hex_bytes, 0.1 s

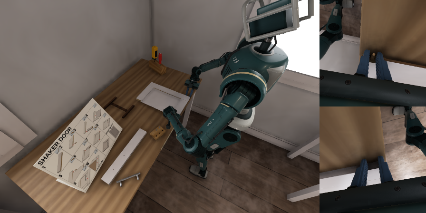R 262 901 917, -21 91 -36, 87 0 -49, 24. L 125 902 676, 25 86 44, -87 0 50, 15. Base. Camera 1719, 2 75 66, 100 -2 0

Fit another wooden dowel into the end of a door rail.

800800800800800800C938747F47CC800800800DC8800800800
